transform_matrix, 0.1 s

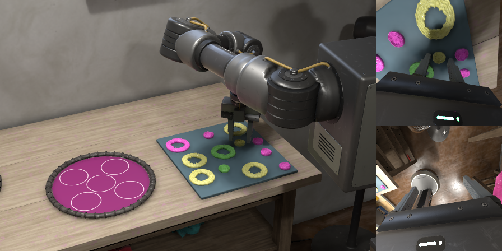R 448 -379 327, 0 0 -100, 0 -100 0, 110. L 518 184 34, 0 0 -100, -50 -87 0, 42. Camera -933 779 1010, 82 -25 -51, -29 -96 -1
right matrix: 1.000 0.000 0.000 0.448 0.000 -1.000 0.001 -0.379 0.000 -0.001 -1.000 0.327; gripper: 0.110
left matrix: 0.865 -0.502 0.000 0.518 -0.502 -0.865 0.000 0.184 0.000 0.000 -1.000 0.034; gripper: 0.042

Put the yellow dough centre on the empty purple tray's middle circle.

right matrix: 1.000 -0.001 0.000 0.447 -0.001 -1.000 0.000 -0.379 0.000 0.000 -1.000 0.327
left matrix: 0.866 -0.501 0.001 0.517 -0.501 -0.866 0.000 0.185 0.001 -0.001 -1.000 0.024; gripper: 0.034
